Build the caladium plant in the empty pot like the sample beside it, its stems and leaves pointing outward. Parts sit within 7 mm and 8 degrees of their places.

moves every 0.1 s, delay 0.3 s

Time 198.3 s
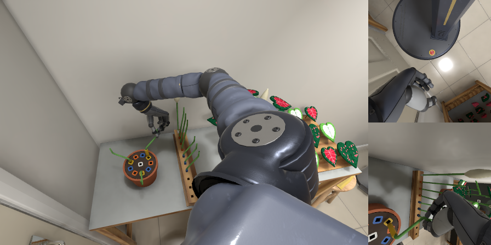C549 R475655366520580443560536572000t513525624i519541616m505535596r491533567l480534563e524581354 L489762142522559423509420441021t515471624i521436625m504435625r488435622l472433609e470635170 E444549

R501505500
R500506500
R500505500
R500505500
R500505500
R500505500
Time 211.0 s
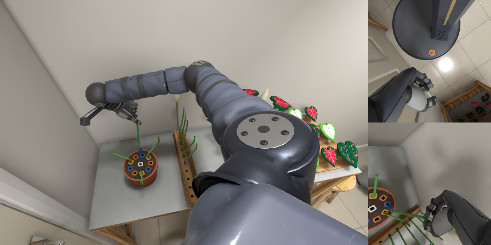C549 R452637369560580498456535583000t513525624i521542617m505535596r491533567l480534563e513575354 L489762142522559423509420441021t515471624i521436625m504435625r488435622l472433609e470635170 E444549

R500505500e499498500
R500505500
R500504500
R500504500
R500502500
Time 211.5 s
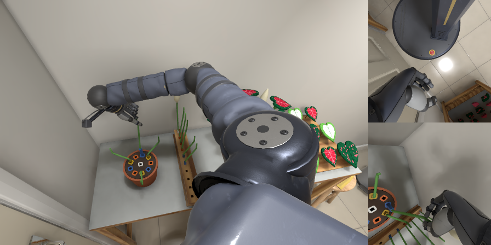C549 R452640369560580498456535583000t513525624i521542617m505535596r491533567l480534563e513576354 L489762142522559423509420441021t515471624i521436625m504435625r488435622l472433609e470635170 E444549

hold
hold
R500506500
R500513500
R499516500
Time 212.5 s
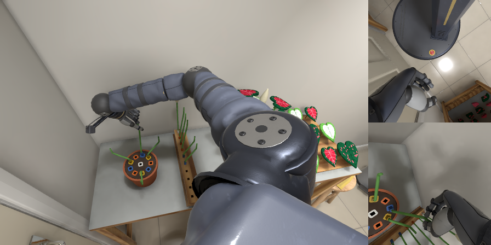C549 R452648369560580498456535583000t513525624i521541617m505535596r491533567l480534563e512579353 L489762142522559423509420441021t515471624i521436625m504435625r488435622l472433609e470635170 E444549

hold
Rt500507499
Rt502493501i500500499
Rt503492501i500501500
Rt503492501
Rt501492500i500501500m500501500
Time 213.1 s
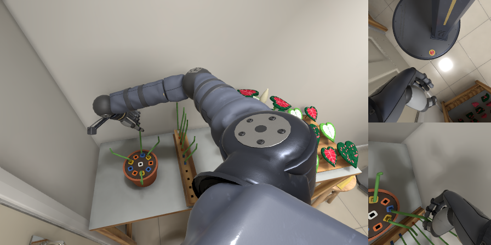C549 R452650369560580498456535583000t513524624i521541617m505535596r491533567l480534563e512580352 L489762142522559423509420441021t515471624i521436625m504435625r488435622l472433609e470635170 E444549

Ri500499500m500501500
Rt499496500
hold
hold
hold
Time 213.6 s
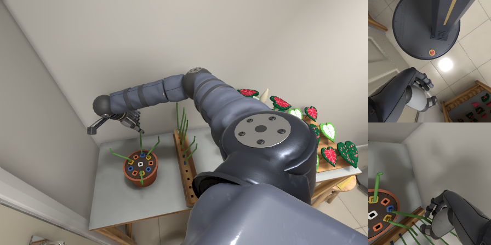C549 R452650369560580498456535583010t515513625i521542616m505534596r491533567l480534563e512580352 L489762142522559423509420441021t515471624i521436625m504435625r488435622l472433609e470635170 E444549

hold
R499496502t500502499
R498490503
R498480503t500501500
R499472501
R500467500500501500500
R504469498500503500500
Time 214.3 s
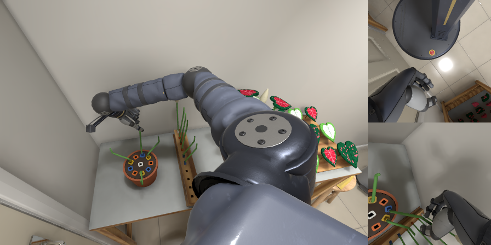C549 R452647370560580498456535583009t515514624i521541616m505535596r491533567l480534563e512579353 L489762142522559423509420441021t515471624i521436625m504435625r488435622l472433609e470635170 E444549

R515486494499512501500e510493504
R527507489498522502500
R536520485498528503500
R539525481499529504500
R540524479499529504500
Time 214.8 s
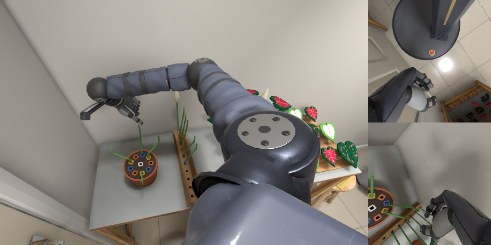C548 R456635368558581490466535587010t515513625i521541616m505535596r491533567l480534563e515574355 L490762142522559423509420441021t515471624i521436625m504435625r488435622l472433609e470635170 E444549

R539520478499529504500
R539515480500530502500e532500499
R540510483500530501500e532495499
R541504486499530499500
R543500490499530498500
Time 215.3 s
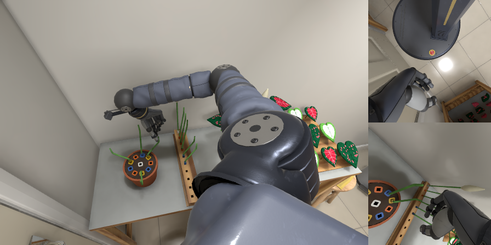C549 R476647357538584461514536592010t515513625i521541616m505535596r491533567l480534563e531579355 L489762142522559423509420441021t515471624i521436625m504435625r488435622l472433609e470635170 E444549

R547496496498529497500
R550492502498529497500
R552492508497529497500
R549495512497527497500
R536504511497521498500
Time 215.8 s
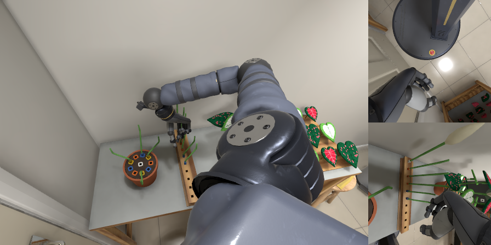C549 R499648351514583445562536570010t515513625i521541616m505535596r491533567l480534563e551573353 L489762142522559423509420441021t515471624i521436625m504435625r488435622l472433609e469635169 E444549

R521514507498514499500
R509519504499507499500
R502517502
R499510500
hold
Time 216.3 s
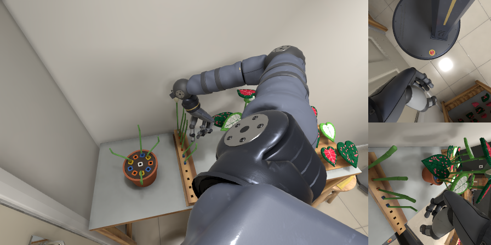C548 R517649355494580440584536540010t515513625i521541616m505535596r491533567l480534563e565563350 L489762142522559423509420441021t515471624i521436625m504435625r488435622l472433609e469635169 E444549

hold
hold
R502507500499500502500t500499500
R503514500499500503500
R503517500499500503500
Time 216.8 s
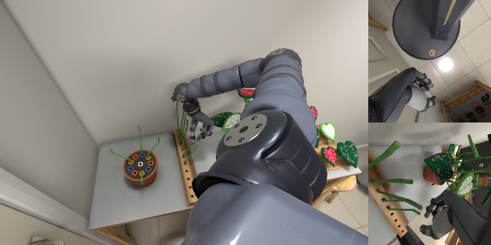C549 R518653356494580440585536538010t515513625i521541616m505535596r491533567l480534563e564565350 L489762142522559423509420441021t515471624i521436625m504435625r488435622l472433609e469635169 E444549

R501518500
R500519500
R500518499
R499515499
R498512499
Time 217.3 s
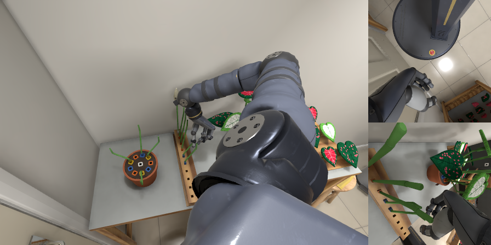C549 R519661356490579439584539538010t515512625i521541616m505535596r491533567l480534563e564566350 L489762142522559423509420441021t515471624i521436625m504435625r488435622l472433609e469635169 E444549

R499506499
hold
hold
R499500500
Rt499507500
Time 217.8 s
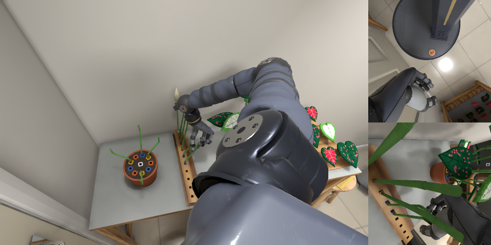C549 R519667355491579439584539538010t515512625i521541616m505535596r491533567l480534563e561571350 L489762142522559423509420441021t515471624i521436625m504435625r488435622l472433609e469635169 E444549

R500500500t496504500
Rt498510499
Rt499510499
Rt501510499
Rt501509498
Rt501510498
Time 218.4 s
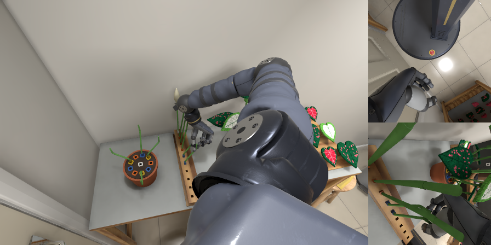C549 R518667355491579439584539538005t512518624i521541616m505535596r491533567l480534563e561571350 L489762142522559423509420441021t515471624i521436625m504435625r488435622l472433609e469635169 E444549

Ri500500499
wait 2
R498497500i499498499
R496493501
R496486501
R498480500
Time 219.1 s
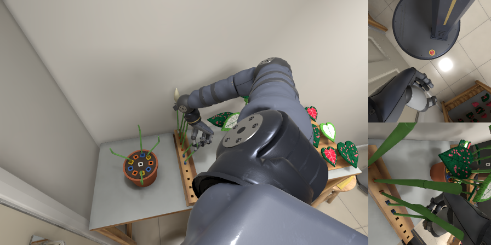C549 R518667355491579439584539538000t513525623i521543616m505535596r491533567l480534563e561571350 L489762142522559423509420441021t515471624i521436625m504435625r488435622l472433609e469635169 E444549

R500474500
R500470500500499500500
R499468500499495500500
R497468500499490500500
R493475500500481500500
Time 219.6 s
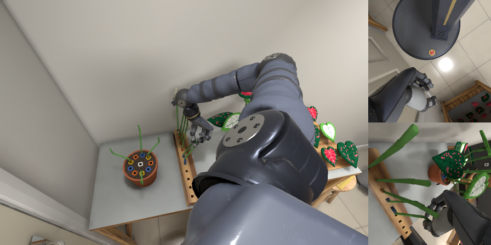C549 R517660355491579439584539538000t513526623i520543617m505535596r491533567l480534563e563567350 L489762142522559423509420441021t515471624i521436625m504435625r488435622l472433609e469635169 E444549

R489484500500474500500
R485490499500471500500
R483492500500471501500
R481493501500470501500e486506505
R479494502500470501500
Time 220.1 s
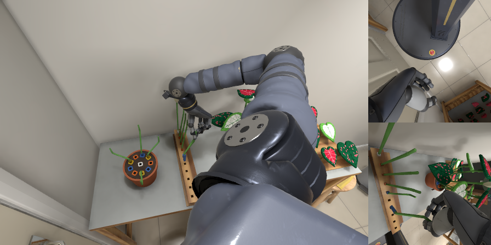C549 R515645356507579439571539559000t513526623i520543617m505535596r491533567l480534563e565563350 L489762142522559423509420441021t515471624i521436625m504435625r488435622l472433609e469635169 E444549

R476494502500471501500
R475494502500471501500
R474493501501471501500
R473493501501471501500
R472493500500471500500
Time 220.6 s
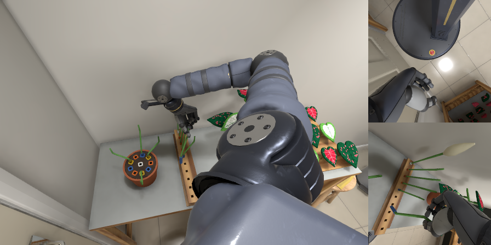C549 R505641357538579452528540587000t513526623i520543617m505535596r491533567l480534563e557567352 L489762142522559423509420441021t515471624i521436625m504435625r488435622l472433609e470635170 E444549

R471492500500470500500
R470491499500470501500
R469490497500471501500
R469490496500471500500e484499503
R468490495499471500500 Le500500500
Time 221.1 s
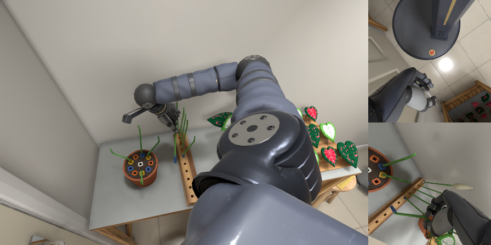C549 R491637358557580480477539589000t513526623i520543617m505535596r491533567l480534563e548572354 L489762142522559423509420441021t515471624i521436625m504435625r488435622l472433609e470635170 E444549

R468490493500471500500
R468490491500470500500
R467489489500470501500
R467489488500471501500
R467489486500471500500
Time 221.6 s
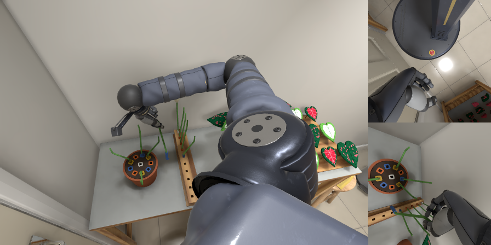C549 R474631357559580512433540563000t513526623i520543617m505535596r491533567l480534563e539572356 L489762142522559423509420441021t515471624i521436625m504435625r488435622l472433609e470635170 E444549

R467489483500471500500
R467490480500471500500
R467491479500470500500e481497501
R468492476500470500500e481496500 Le500500500
R469492474501471501500
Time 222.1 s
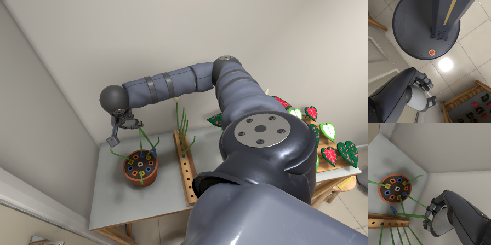C549 R455625351543580542410539518000t513526623i520543617m505535596r491533567l480534563e530573356 L489762142522559423509420441021t515471624i521436625m504435625r488435622l472433609e470635170 E444549

R471495472501471501500
R474498471500471500500
R478502475500473500500
R484507480500477501500
R492513488499485501500
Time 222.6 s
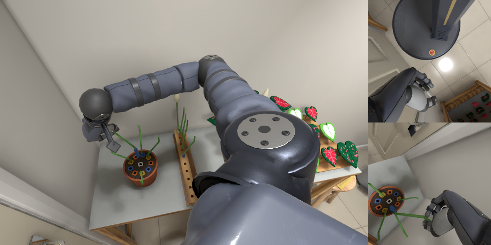C549 R436621338514579560414539468000t513526623i520543617m505535596r491533567l480534563e520572356 L489762142522559423509420441021t515471624i521436625m504435625r488435622l472433609e470635170 E444549

R497517495499492500500
R500519499
R500519500
R500516500
R500512500
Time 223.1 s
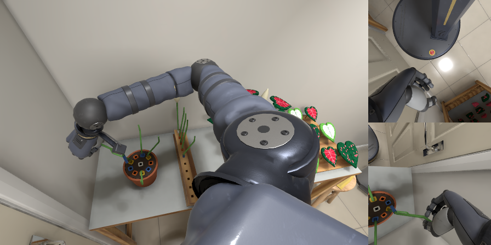C548 R428626329492579561431539440000t513526623i520543617m505535596r491533567l480534563e516575355 L489762142522559423509420441021t515471624i521436625m504435625r488435622l472433609e470635170 E444549

R501506500
hold
hold
R500500500
hold
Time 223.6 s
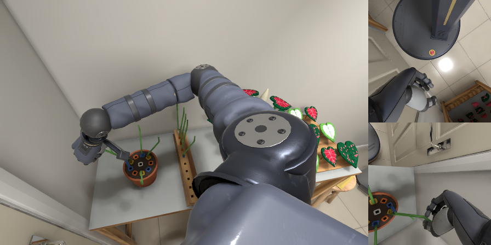C549 R428634329492579560431539439000t513526623i520543617m505535596r491533567l480534563e516578354 L489762142522559423509420441021t515471624i521436625m504435625r488435622l472433609e470635170 E444549

R500503500
R500506500501500501500
R501507500
R501506500
R501506501500501500500
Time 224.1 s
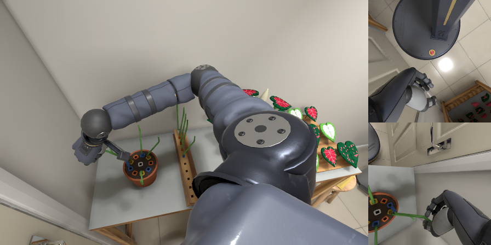C549 R428634329492579561431539439000t513526623i520543617m505535596r491533567l480534563e516578354 L489762142522559423509420441021t515471624i521436625m504435625r488435622l472433609e470635170 E444549

R500507501
R500507500
R500506500500500501500
R500505500
R501506500
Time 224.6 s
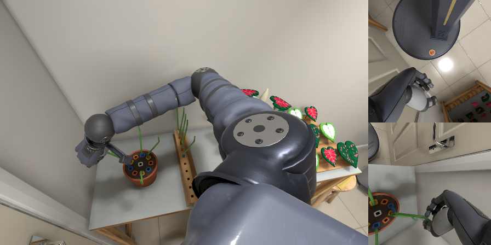C549 R429638329491579561430539440000t513526623i520543617m505535596r491533567l480534563e517580353 L489762142522559423509420441021t515471624i521436625m504435625r488435622l472433609e470635170 E444549

R500506500
R500504500
R500502500e498497501
Le500500500
hold
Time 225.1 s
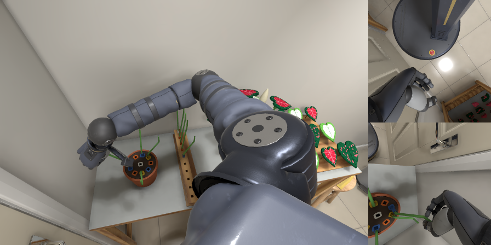C549 R429641330491579561430538440000t513526623i520543617m505535596r491533567l480534563e517582353 L489762142522559423509420441021t515471624i521436625m504435625r488435622l472433609e470635170 E444549

hold
R500506500
R500513500
R500515500
R500514500
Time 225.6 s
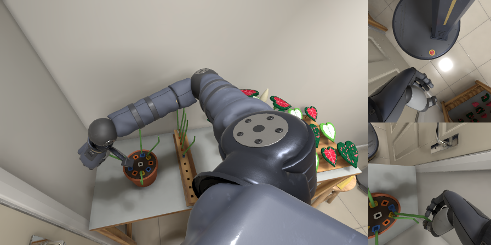C549 R429642330491579561430538440000t513526623i520543617m505535596r491533567l480534563e517581353 L489762142522559423509420441021t515471624i521436625m504435625r488435622l472433609e470635170 E444549

R499511499
R499508499
R499504499
hold
hold
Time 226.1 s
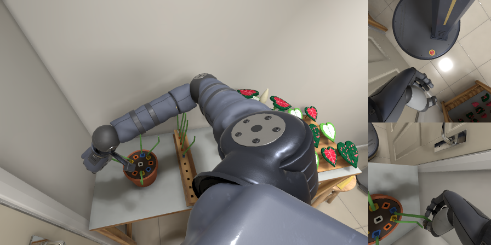C549 R428649329491579561430538440000t513526623i520543616m505535596r491533567l480534563e517584352 L489762142522559423509420441021t515471624i521436625m504435625r488435622l472433609e470635170 E444549

hold
Rt503492501m500498500
hold
Rt503492501
Rt501492500
Rt499494500m500501500
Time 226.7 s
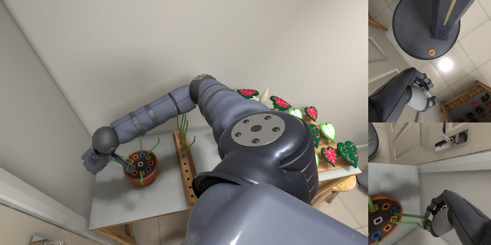C549 R428650329491579561430538440001t514523624i520542616m505534596r491533567l480534563e516585351 L489762142522559423509420441021t515471624i521436625m504435625r488435622l472433609e470635170 E444549

Rt499496500i500501500
Rt499499500
hold
Rt499500500
hold
hold
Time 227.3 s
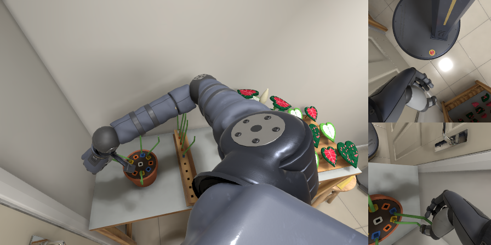C549 R428650329491579561430538440009t515513624i520541615m505534596r491533567l480534563e516585351 L489762142522559423509420441021t515471624i521436625m504435625r488435622l472433609e470635170 E444549

R498496498
R497490497
R497479498
R499470499
R500463500
R500459500
R499451500
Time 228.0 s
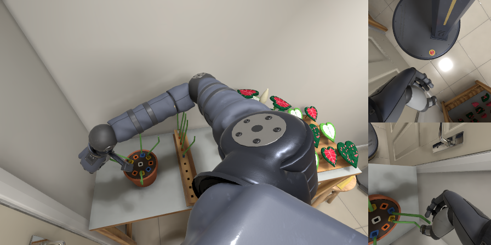C549 R427645328491579561430538440010t515513624i520542615m505534596r491533567l480534563e516583352 L489762142522559423509420441021t515471624i521436625m504435625r488435622l472433609e470635170 E444549

R499445500
R499442500
R497443501500501502500e495473505
R487450507499501509500
R477461514499502517500
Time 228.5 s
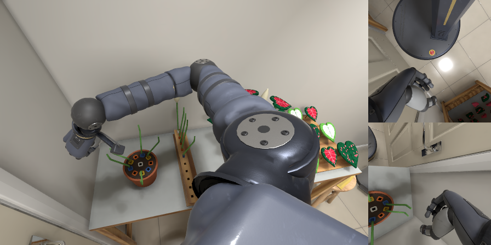C549 R427623328490579561430538440010t515513624i520542615m505534596r491533567l480534563e515573355 L489762142522559423509420441021t515471624i521436625m504435625r488435622l472433609e470635170 E444549

R470474521499502524500
R468483527500502528500
R472486532502501530500
R477484535505501530500
R485482537509499530500t501500500
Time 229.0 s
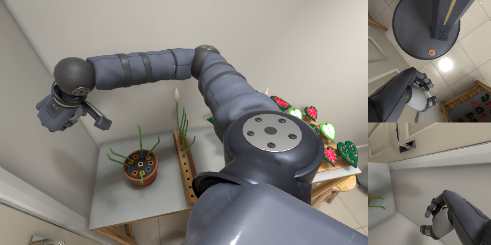C548 R417596334474575560421520441010t514513624i520542615m505534596r491533567l480534563e517566357 L489762142522559423509420441021t515471624i521436625m504435625r488435622l472433609e469635170 E444549

R493481537512498528500
R503483535516496526500
R511485532519495523500
R518491525522492519500
R523497518525490515500
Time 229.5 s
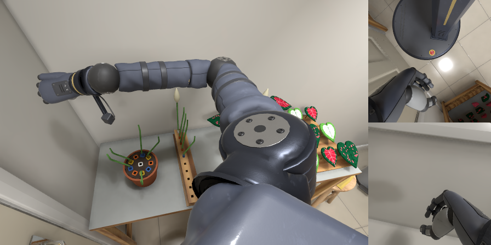C549 R405585353440545567421483441010t515513624i520542615m505535596r491533567l480534563e529575356 L489762142522559423509420441021t515471624i521436625m504435625r488435622l472433609e469635169 E444549

R527506509526488509500
R530514503526487504500
R531522498526485500500
R533529494525484496500
R535535491523483492500
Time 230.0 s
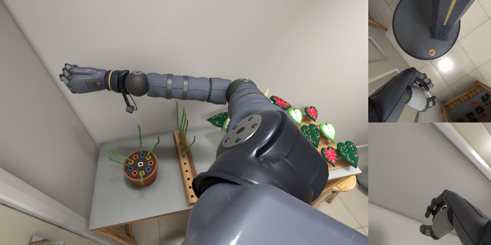C549 R415579364422495562438488422010t515513624i520542615m505535596r491533567l480534563e546588349 L489762142522559423509420441021t515471624i521436625m504435625r488435622l472433609e469635169 E444549

R536540490521483489500
R537542491518484486500
R538543492516484485500
R539543493514485483500
R540542495512486482500
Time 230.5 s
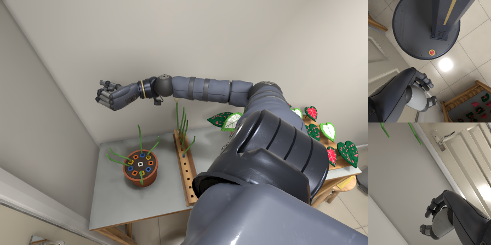C549 R431593361408481533462526411010t515513624i520542615m505535596r491533567l480534563e561585345 L489762142522559423509420441021t515471624i521436625m504435625r488435622l472433609e469635169 E444549

R542539497510486482500
R544537499509487481500
R545534500508488481500
R546532501507489481500
R548529502507489480500
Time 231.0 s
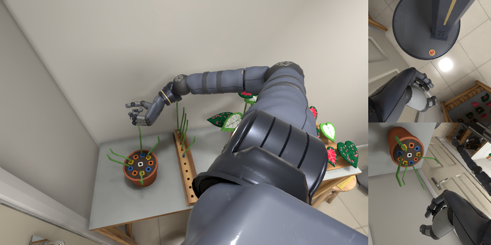C549 R454618356400508501504557418010t515513624i520542615m505535596r491533567l480534563e569570347 L489762142522559423509420441021t515471624i521436625m504435625r488435622l472433609e469635169 E444549

R550525504506490479500
R551522505505491479500
R551520506504491479500
R552516507504491478500
R552512507503492478500
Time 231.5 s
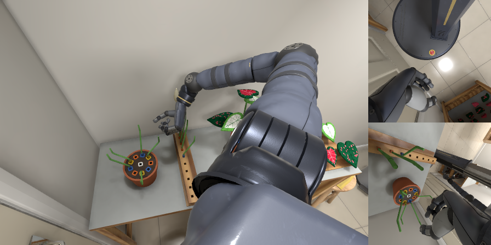C549 R480636356412544484542559431010t515513624i520542615m505535596r491533567l480534563e571559347 L489762142522559423509420441021t515471624i521436625m504435625r488435622l472433609e469635169 E444549

R547513506503494480500
R538516505502495484500
R521517503501497491500
R506517501
R500512500500500499500
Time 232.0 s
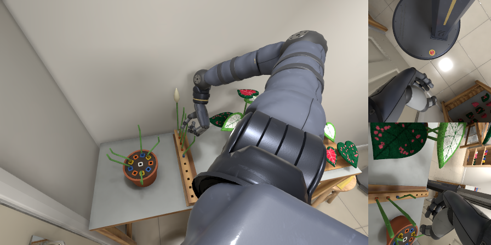C549 R509646360438575477571541443010t515513624i520542615m505535596r491533567l480534563e571552347 L489762142522559423509420441021t515471624i521436625m504435625r488435622l472433609e469635169 E444549

hold
hold
hold
hold
hold
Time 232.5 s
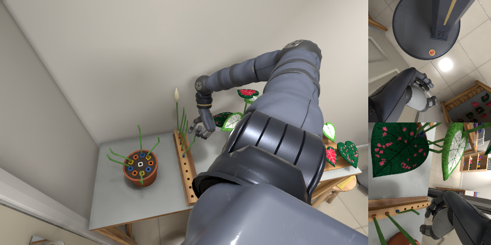C549 R515653361445580476576535445010t515513624i520542615m505535596r491533567l480534563e571558347 L489762142522559423509420441021t515471624i521436625m504435625r488435622l472433609e469635169 E444549

R501506501501500501500t500499500
R503513502502499503500
R503518501
R501519500501500501500
R500520500
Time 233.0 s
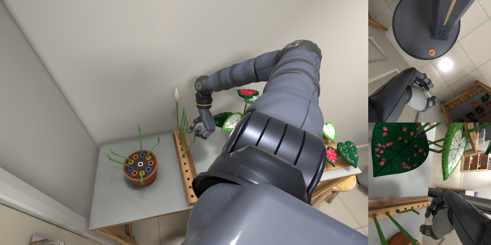C549 R515654361445580476576536446010t515513624i520542615m505535596r491533567l480534563e571558347 L489762142522559423509420441021t515471624i521436625m504435625r488435622l472433609e469635169 E444549

R500519500
R499516500
R498512501500500500500
R498506501
hold
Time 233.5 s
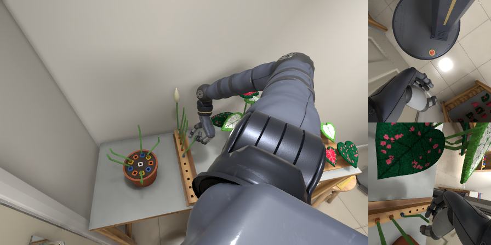C549 R515664361443579477575539447011t515512624i520542615m505535596r491533567l480534563e571566346 L489762142522559423509420441021t515471624i521436625m504435625r488435622l472433609e469635169 E444549

hold
hold
Rt496503500
Rt497510499
Rt498510499
Rt500510499
